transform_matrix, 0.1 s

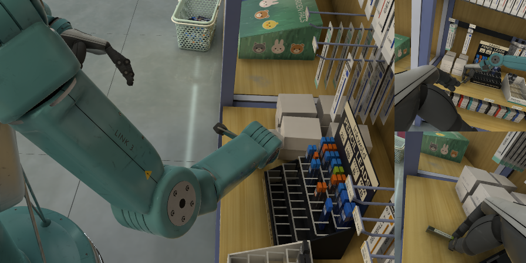R 601 -221 436, -1 27 -96, 100 5 0, 0, tips 14 35 126, 16 52 126, 6 44 68. L 381 47 620, -30 -77 -57, -94 35 3, 96, tips 15 12 123, 21 -106 124, 4 -106 125. Camera 72 -603 1182, 47 52 -71, 75 -66 0
right matrix: -0.045 0.999 -0.011 0.601 0.962 0.046 0.268 -0.221 0.269 0.001 -0.963 0.436; gripper: 0.000; thumb: 0.014 0.035 0.126; index: 0.016 0.052 0.126; middle: 0.006 0.044 0.068
left matrix: -0.171 -0.938 -0.302 0.381 -0.540 0.346 -0.767 0.047 0.824 0.032 -0.565 0.620; gripper: 0.096; thumb: 0.015 0.012 0.123; index: 0.021 -0.106 0.124; middle: 0.004 -0.106 0.125

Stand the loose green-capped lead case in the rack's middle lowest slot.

right matrix: -0.042 0.999 -0.019 0.599 0.917 0.046 0.396 -0.221 0.397 0.000 -0.918 0.435; thumb: 0.015 0.044 0.123; index: 0.017 0.048 0.125
left matrix: -0.171 -0.938 -0.303 0.381 -0.540 0.346 -0.767 0.047 0.824 0.032 -0.566 0.620
